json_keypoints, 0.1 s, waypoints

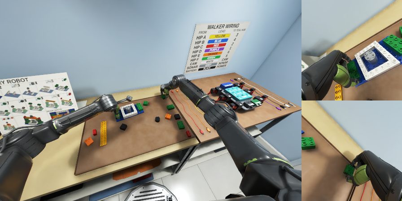R 697 -187 27, 0 0 -100, 93 37 1, 20, tips 15 22 124, 15 70 125, 7 44 74, -10 40 66, -22 39 60. L 555 161 29, 0 -1 -100, -95 -32 0, 39, tips 14 -9 124, 14 -81 125, 6 -45 63, -10 -42 56, -22 -42 51. Base. Camera 102 -10 547, 73 -9 -68, -12 -99 0
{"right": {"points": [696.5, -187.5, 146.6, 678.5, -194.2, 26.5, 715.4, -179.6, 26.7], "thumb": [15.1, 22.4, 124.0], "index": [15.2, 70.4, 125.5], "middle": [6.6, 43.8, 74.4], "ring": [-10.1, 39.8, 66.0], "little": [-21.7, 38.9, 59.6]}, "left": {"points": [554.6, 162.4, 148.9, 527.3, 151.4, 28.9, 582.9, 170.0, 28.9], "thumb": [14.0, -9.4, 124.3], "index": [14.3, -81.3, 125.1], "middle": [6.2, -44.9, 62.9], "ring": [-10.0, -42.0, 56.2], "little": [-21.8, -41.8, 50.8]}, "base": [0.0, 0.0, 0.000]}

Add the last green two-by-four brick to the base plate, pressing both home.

{"right": {"points": [697.9, -187.5, 146.0, 680.0, -193.8, 26.0, 715.2, -180.3, 26.0], "thumb": [15.5, 23.8, 123.9], "index": [15.1, 68.8, 125.4], "middle": [6.6, 43.8, 74.6], "ring": [-10.4, 39.9, 65.5], "little": [-21.5, 38.9, 59.7]}, "left": {"points": [552.5, 166.1, 137.3, 532.7, 157.8, 17.2, 573.8, 171.5, 17.3], "thumb": [17.2, -42.9, 117.4], "index": [18.3, -50.1, 118.0], "middle": [6.2, -44.9, 62.8], "ring": [-9.5, -40.8, 57.6], "little": [-21.3, -41.3, 51.0]}, "base": [0.2, 0.0, 0.000]}
